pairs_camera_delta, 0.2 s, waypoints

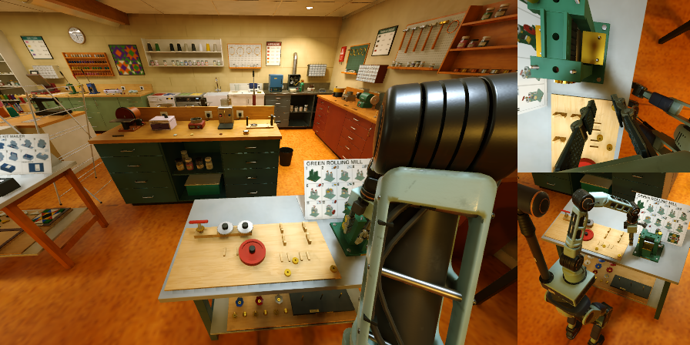R 345 221 625, 1 84 55, 43 49 -76, 36. Base. Camera 678, 0 -84 -54

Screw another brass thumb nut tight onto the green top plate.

position x=-23 y=+40 z=+2 rotation rx=-0.5 ry=-12.8 rz=-8.1 | base forward=+0 left=+0 turn_left=+0.0
